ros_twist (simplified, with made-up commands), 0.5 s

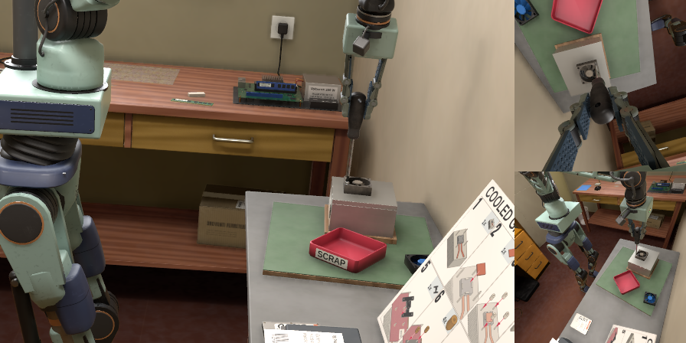R 598 -94 277, 1 25 -97, -99 13 2, 30. Base. Camera 226 -1705 708, 11 94 -34, 99 -8 8

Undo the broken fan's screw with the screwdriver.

twist: {linear: {x: 0.009, y: 0.003, z: 0.000}, angular: {x: 0.00, y: -0.01, z: 1.97}}
gripper: {position: 0.000}
cmd_vel: {linear: {x: 0.000, y: 0.000}, angular: {z: 0.000}}
